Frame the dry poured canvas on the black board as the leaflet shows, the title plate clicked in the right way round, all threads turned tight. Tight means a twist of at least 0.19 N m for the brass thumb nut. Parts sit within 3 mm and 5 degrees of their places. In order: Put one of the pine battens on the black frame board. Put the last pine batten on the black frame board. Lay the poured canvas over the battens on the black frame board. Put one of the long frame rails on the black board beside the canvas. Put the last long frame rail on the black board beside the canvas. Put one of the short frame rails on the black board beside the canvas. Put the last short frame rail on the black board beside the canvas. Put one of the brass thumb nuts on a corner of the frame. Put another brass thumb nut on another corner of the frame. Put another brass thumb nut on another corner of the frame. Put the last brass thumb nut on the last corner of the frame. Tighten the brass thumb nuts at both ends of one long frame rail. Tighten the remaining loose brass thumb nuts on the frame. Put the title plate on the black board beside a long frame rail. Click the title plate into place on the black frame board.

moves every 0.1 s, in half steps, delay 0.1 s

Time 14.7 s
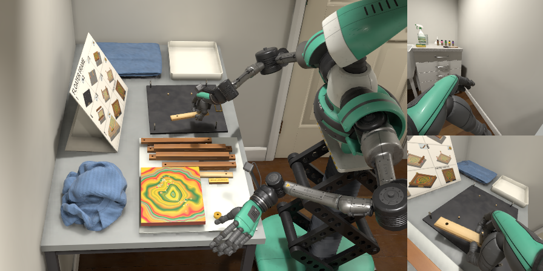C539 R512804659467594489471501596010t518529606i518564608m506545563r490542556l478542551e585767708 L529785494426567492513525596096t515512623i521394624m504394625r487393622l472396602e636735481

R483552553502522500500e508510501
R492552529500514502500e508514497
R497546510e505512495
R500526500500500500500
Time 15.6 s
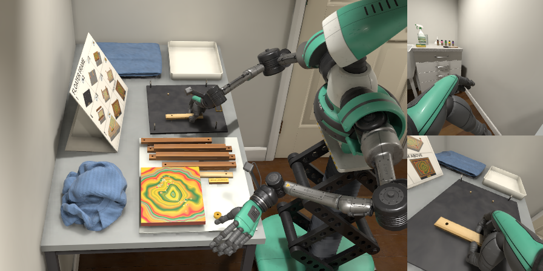C539 R507817671466594495488501599010t518529606i518564608m506545563r490542556l478542551e587770708 L529785494426567492513525596096t515512623i521394624m504394625r487393622l472396602e636735481

R499506496505498505500
R499508496503498504500
R500508500
R500508502
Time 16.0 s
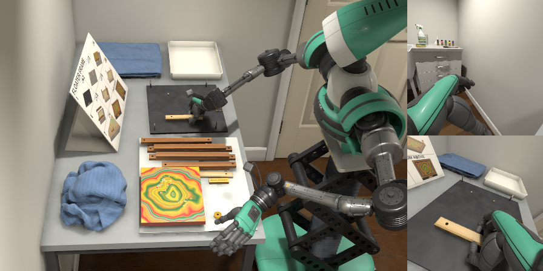C539 R507819671464593496486499599010t518529606i518564608m506545563r490542556l478542551e587770708 L529785494426567492513525596096t515512623i521394624m504394625r487393622l472396602e636735481

R500508500
R500508500
R500506500
R500504500
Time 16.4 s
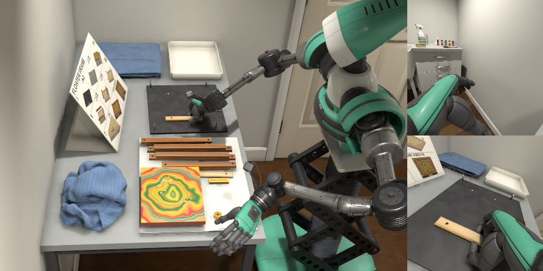C539 R507820671464593496486499599010t518529606i518564608m506545563r490542556l478542551e587771708 L529785494426567492513525596096t515512623i521394624m504394625r487393622l472396602e636735481

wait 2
Rt500503499i501495498
Rt500500501i500499500
Rt500499500i500501500
Rt500498500i500502500
Rt500497500i500502500
Rt499496500i499503500
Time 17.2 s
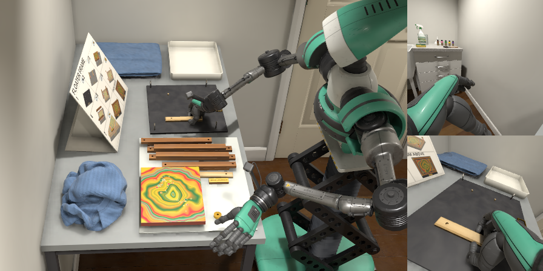C539 R507821671464593496486499599011t518529606i517565608m506545563r490542556l478542551e588771708 L529785494426567492513525596096t515512623i521394624m504394625r487393622l472396602e636735481

Rt499494501i499506500m500499504r500500503l500500502
Rt499494501i499506500m500499507r500499504l500499503
Rt499494501i499505500m500499507r500497504l501498506
Ri500503500m500500506r500499505
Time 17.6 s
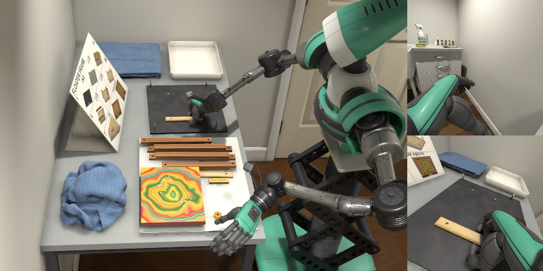C539 R507821671464593496486499599018t517524606i517570608m506544567r490542559l478541553e588771708 L529785494426567492513525596096t515512623i521394624m504394625r487393622l472396602e636735481

Rt499498501i500501500m500500505r500499506l500499505
Rt499502500i500497499m500500503
Rt500505499i501493498m500500498r500501500l500500499
Rt500507498i501492497r500500497
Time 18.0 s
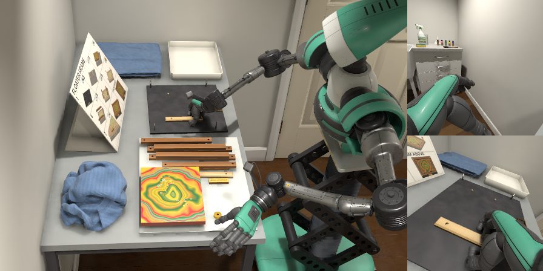C539 R507821671464593496486499599021t517522606i517573608m506543573r490540564l479539558e588771708 L529785494426567492513525596096t515512623i521394624m504394625r487393622l472396602e636735481

R500500502t500507499i501494499m500500497r500500497l501501497
Rt499497501i499504502m500500503r500500502l500500502
Ri499506503m500500502r500500502l500500502
Rt500494502i499506502m500500503r500500502
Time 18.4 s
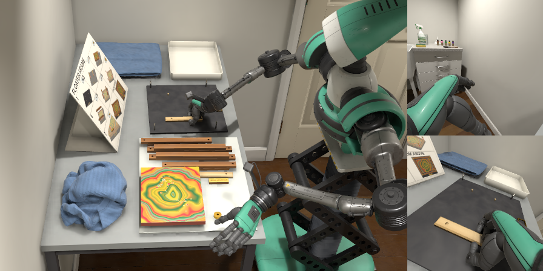C539 R507821671464593496486499599012t517528605i518566606m506543571r490540563l479540557e588771708 L529785494426567492513525596096t515512623i521394624m504394625r487393622l472396602e636735481

Rt500495502i500502500r500500501l500500501
R500486500r500500501
R500458498
R500434500t500501500
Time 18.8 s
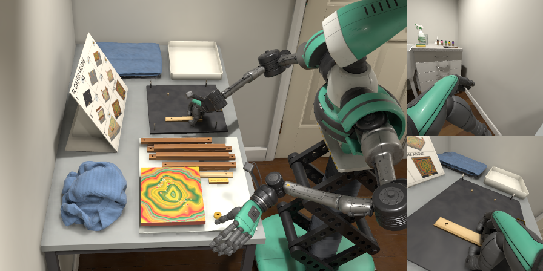C539 R507820671464593496486499599021t517522607i517571608m506543574r490540565l478539559e588771708 L529785494426567492513525596096t515512623i521394624m504394625r487393622l472396602e636735481

R500424500
R500440500t500502499
R500472500
R500494500
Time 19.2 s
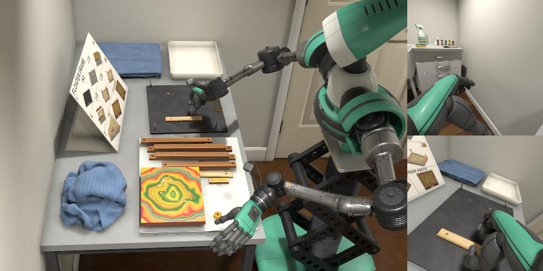C539 R507806671464593496486499599020t517523607i517571608m506543574r490540566l478539559e586767709 L529785494426567492513525596096t515512623i521394624m504394625r487393622l472396602e636735481

hold
hold
B503500501
B510499503
B519499506
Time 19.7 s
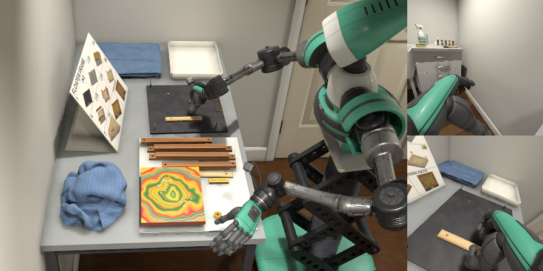C539 R507805671464593496486499599019t517523606i517571608m506543574r490540566l478539559e585767709 L529784494426567492513525596096t515512623i521394624m504394625r487393622l472396602e636735481

B525498507
B526498507
B520499506
B510500503
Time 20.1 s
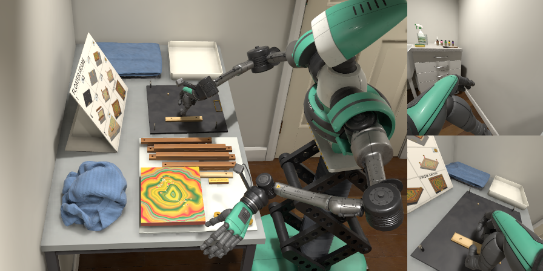C539 R496805668464593495484499599019t517523606i517571608m506543574r490540566l478539559e574767708 L521785491426567491511525596096t515512623i521394624m504394625r487393622l472396602e629735480

hold
hold
hold
hold
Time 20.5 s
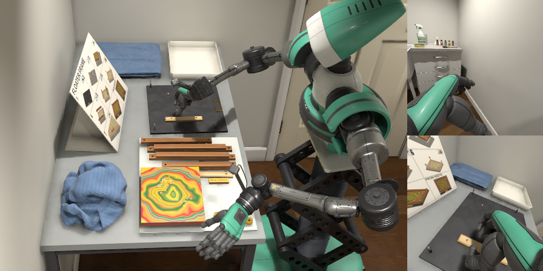C539 R493805667464593495484499599019t517523606i517571608m506543574r490540566l478539559e571767707 L519785490426567490510525596096t515512623i521394624m504394625r487393622l472396602e627735480

hold
hold
hold
hold
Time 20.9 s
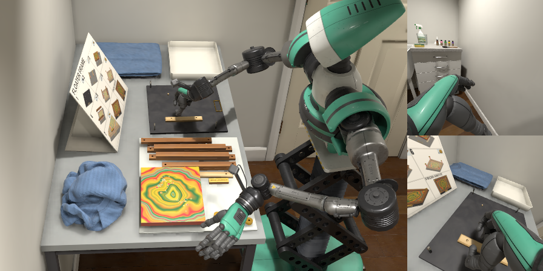C539 R493805667464593495484499599019t517523606i517571608m506543574r490540566l478539559e571767707 L519785491426567490510525596096t515512623i521394624m504394625r487393622l472396602e627735480

hold
hold
hold
Li501500500r500513502l500503502
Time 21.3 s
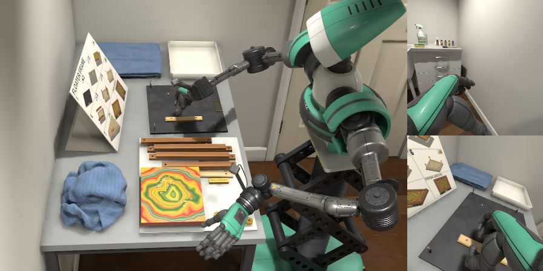C539 R493805667464593495484499599019t517523606i517571608m506543574r490540566l478539559e571767707 L519785491426567490510525596096t515512623i521394624m504394625r487393622l472396602e627735480

Li502500500m501500500r500540494l502524507
Li502500500m502500500r502561468l506556494
Lr503550450l507560465
Lr502524457l504537454
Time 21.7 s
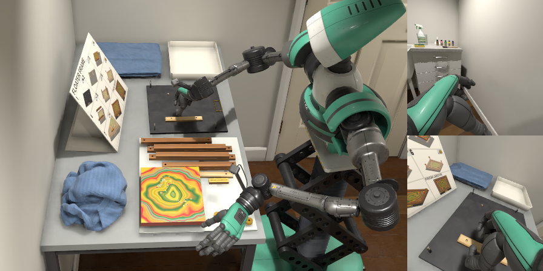C539 R493805667464593495484499599019t517523606i517571608m506543574r490540566l478539559e571767707 L519785491426567490510525596096t515512623i523395624m505394625r487437613l474425609e627735480

Lr501505479l501508468
Ll500499486
Lr500499495l501499494
Rt500499502i500502503m500500501
